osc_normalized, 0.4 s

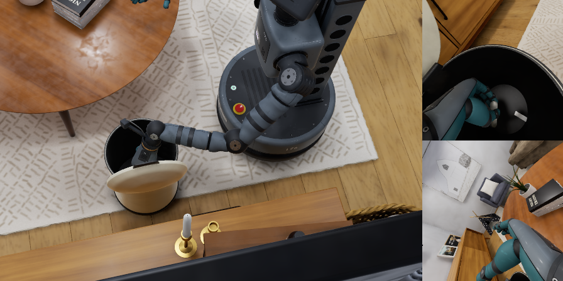R 447 -118 755, 66 75 4, 74 -63 -24, 96, tips 15 -12 123, 21 106 124, 4 106 125, -13 107 122, -28 104 102. L 558 181 271, -3 -37 -93, -56 -77 32, 10, tips 15 -34 124, 21 -58 125, 4 -60 125, -12 -54 122, -27 -56 109. Camera 587 965 2254, -13 -37 -92, -97 22 5

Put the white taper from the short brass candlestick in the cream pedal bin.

[0.000, 0.000, 0.000, 0.000, 0.000, 0.000, -1.00, 0.000, 0.000, 0.000, 0.000, 0.000, 0.000, 0.000, 0.000, 0.000, 0.000, 0.000, 0.000, 0.000, 0.000, 0.000, -0.006, -0.009, -0.489, 0.000, 0.000, 0.000, 1.00, 0.000, 0.000, 0.000, 0.000, 0.000, 0.000, 0.000, 0.000, 0.000, 0.000, 0.000, 0.000, 0.000, 0.000, 0.000]
